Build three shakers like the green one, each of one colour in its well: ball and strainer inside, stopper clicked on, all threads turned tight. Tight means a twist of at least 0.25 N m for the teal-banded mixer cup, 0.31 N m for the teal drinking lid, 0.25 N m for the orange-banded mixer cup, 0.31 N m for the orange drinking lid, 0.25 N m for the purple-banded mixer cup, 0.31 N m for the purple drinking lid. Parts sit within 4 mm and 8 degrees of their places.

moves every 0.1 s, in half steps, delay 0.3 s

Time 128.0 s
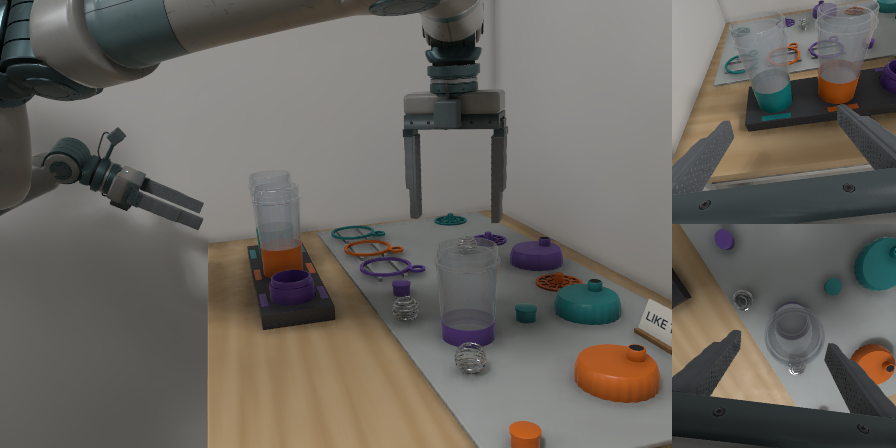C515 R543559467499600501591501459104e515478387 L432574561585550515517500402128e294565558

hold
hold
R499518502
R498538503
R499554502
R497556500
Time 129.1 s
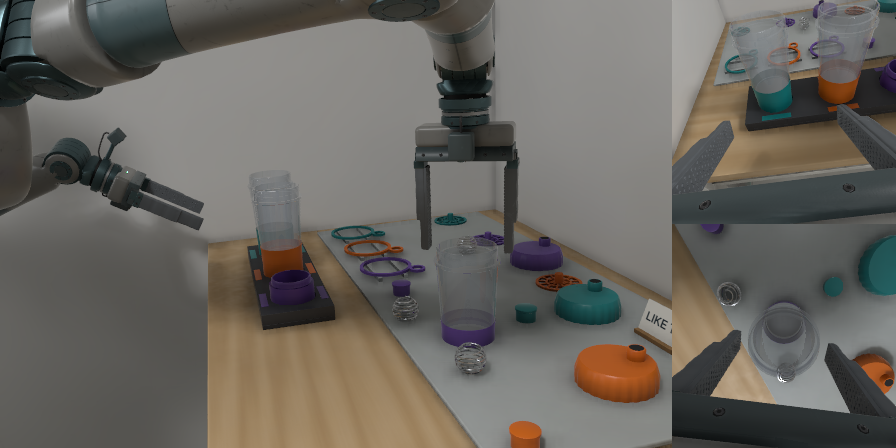C515 R545571465500600500593500464104e516479389 L432574561585550515518500402128e294565558

R498498499500500500460
R498498499500500500490
R497496500501500498490
R496480499501494498490
R493462499500480500500
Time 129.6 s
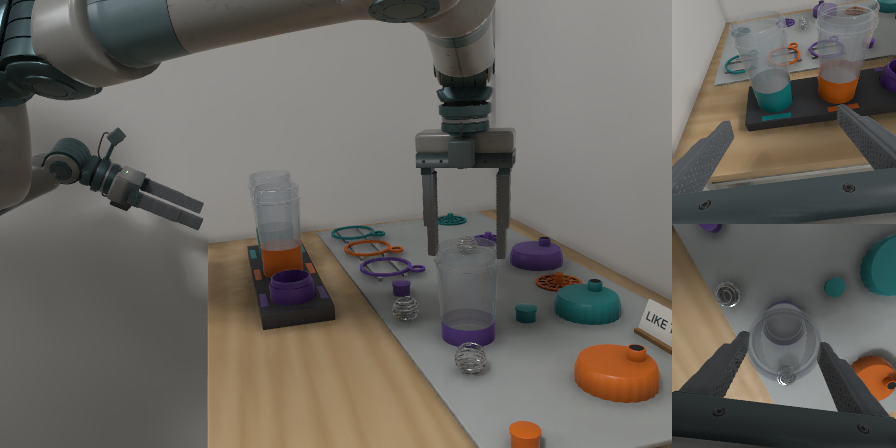C515 R545572465500600500593500464084e516479389 L432574561585550515518500402128e294565558

R478442508500442500500
R461432521500404500500e500502500
R441436533500376500500e503508502
R427446542500362500500e509514512
R416458546500358500500
R411468550499356502500
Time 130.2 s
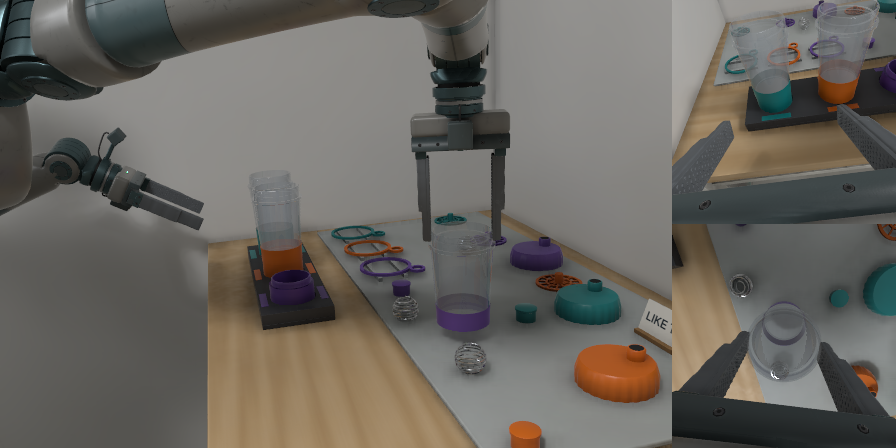C515 R542563467500600500600500500084e516479388 L432574561585550515518500402128e294565558

R410476551499358502500
R410480551499358502500
R410484551500358500500
R408488550502356501500
R407490552500356503500
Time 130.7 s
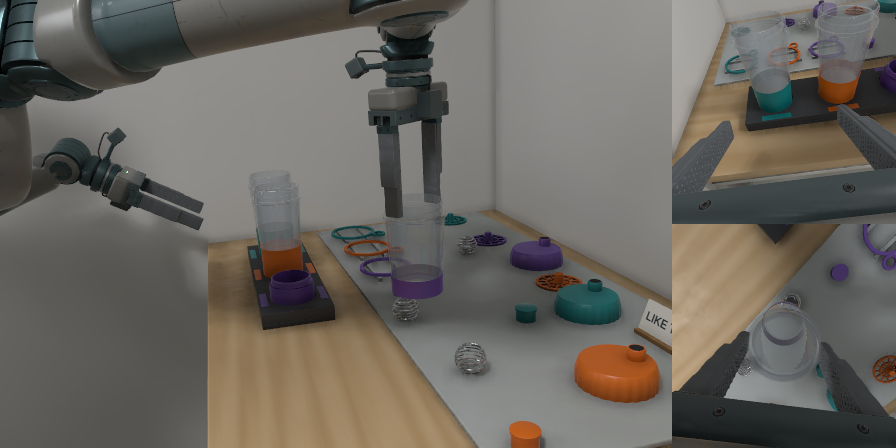C515 R525556478500600500552500585084e519482394 L432574561585550515518500402128e294565558

R407492552499356502500
R408494553500358500500
R408494553500358500500
R408496553500358500500e525540601
R407498552500356500500e522538608
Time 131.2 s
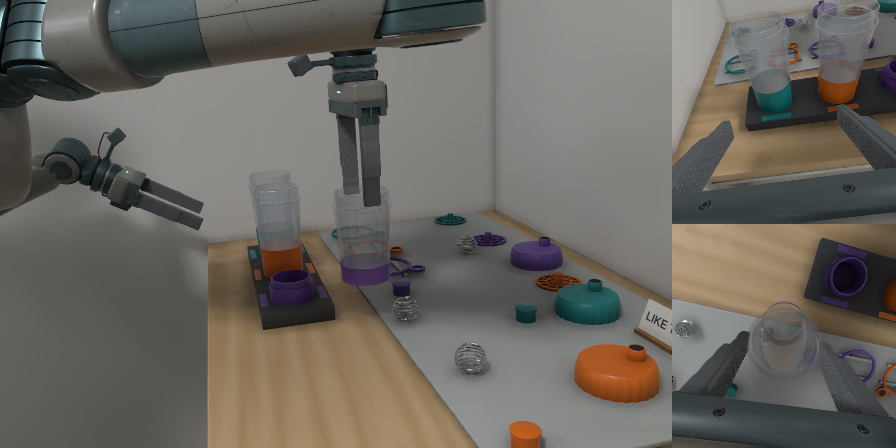C515 R506554489500600500453500588084e525488408 L432574561585550515518500402128e294565558

R407500552500358500500e518538610
R411500550500362500500e512536615
R425500541500386503500
R444500530499414502500
R465498516502448501500
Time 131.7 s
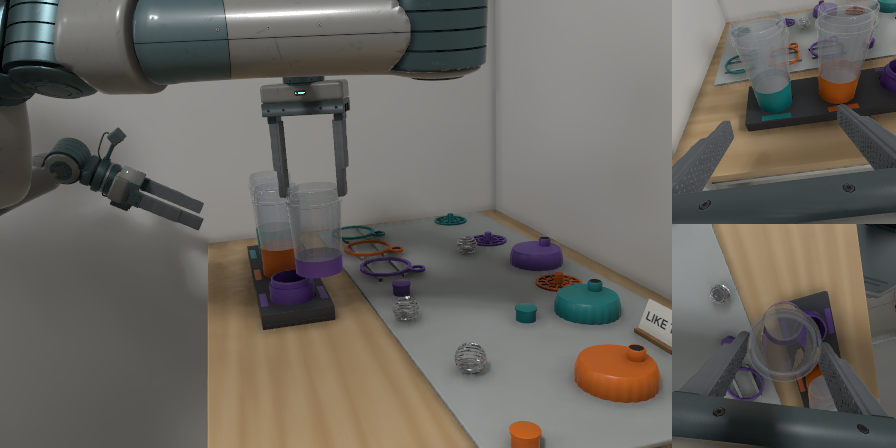C515 R490554500501600500401501515084e529495426 L432574561585550515518500402128e294565557

hold
R492498501
R496498499500498500500
hold
hold
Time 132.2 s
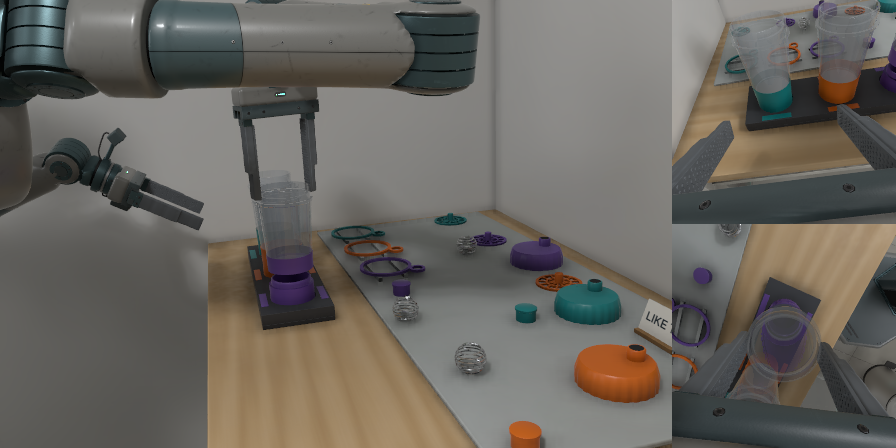C515 R479554506500600500410500457084e530499439 L432574561585550515518500402128e294565558

R498508499500496500500
R498520499500492500500
R498530496
R497530498500500500500
R498520499500530500500
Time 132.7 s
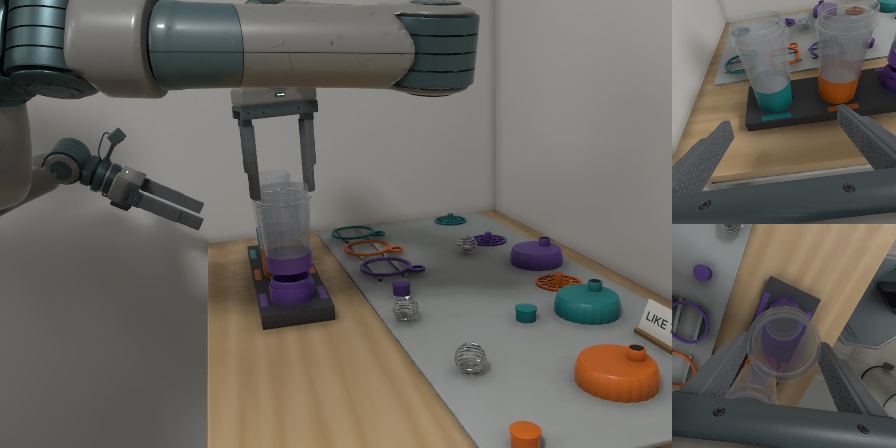C515 R479555506500600500411500455084e530500440 L432574561585550515518500402128e294565558

R497510500500562500500
R497504500500600500500
R497504500500626500500
R498504499500642500500
R498504499500648500500e498498506
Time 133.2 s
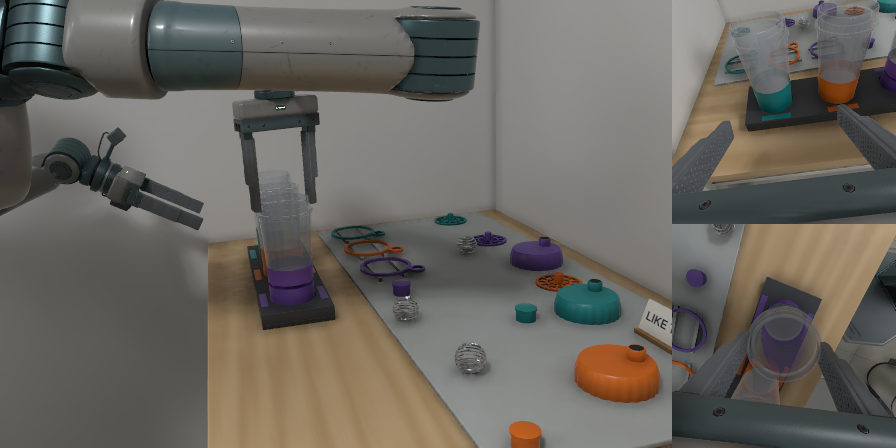C515 R479559506500600500406500466084e530501439 L432574561585550515517500402128e294565558

R498504499498650499500
R498504499498650499500
R498504499500650500500
R498504499500650500500
R498504499500650500500
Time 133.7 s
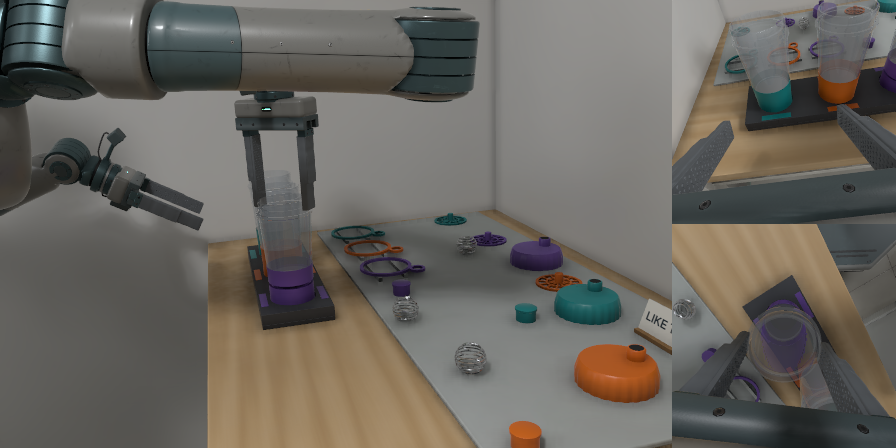C515 R479559506500600500426500567084e530501439 L432574561585550515518500402128e294565558

R498504499500650500500
R498504499500650500500e499498504
R498504499500650500500
R500504497500650500500
R500504497500650500500
